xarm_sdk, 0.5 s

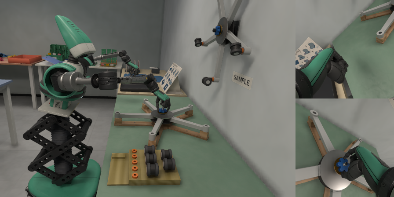R 671 -117 111, 1 0 -100, 95 -32 1, 26, tips 6 19 123, 18 75 126, 6 45 63, -10 43 56, -22 42 51. L 482 399 206, 0 -1 -100, -99 10 0, 0, tips 21 -44 80, 18 -48 125, 6 -44 74, -10 -40 66, -22 -39 60. Base. Camera 451 -1355 590, 9 95 -31, 100 -7 6
right.set_servo_cartesian([670.8, -116.8, 111.3, 179.5, -0.2, 71.2])
right.set_gripper_position(229)
right.move_thumb(6.2, 19.3, 123.2)
right.move_index(18.2, 75.3, 125.5)
right.move_middle(6.4, 44.9, 63.1)
right.move_ring(-9.8, 42.5, 56.4)
right.move_little(-22.1, 41.9, 51.1)
left.set_servo_cartesian([481.7, 398.7, 205.6, 179.9, -0.3, -95.7])
left.set_gripper_position(0)
left.move_thumb(21.3, -43.8, 80.4)
left.move_index(17.5, -47.8, 124.6)
left.move_middle(6.0, -43.6, 74.2)
left.move_ring(-9.7, -39.8, 66.4)
left.move_little(-22.3, -39.1, 60.1)
base.move(0.0, 0.0, 0.0)

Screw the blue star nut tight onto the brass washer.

right.set_servo_cartesian([669.8, -117.3, 110.9, 179.9, -0.1, 70.2])
right.set_gripper_position(294)
right.move_thumb(7.3, 14.3, 123.3)
right.move_index(17.8, 79.7, 125.6)
right.move_middle(6.4, 45.0, 63.9)
right.move_ring(-9.9, 42.6, 56.3)
right.move_little(-21.9, 41.9, 51.0)
left.set_servo_cartesian([481.5, 398.3, 205.9, 179.9, -0.3, -95.7])
left.move_thumb(20.7, -44.6, 80.5)
left.move_index(17.5, -47.9, 124.8)
left.move_middle(6.6, -43.9, 74.4)
left.move_ring(-9.7, -40.2, 66.8)
left.move_little(-22.1, -38.2, 60.3)
base.move(0.1, 0.2, 0.0)
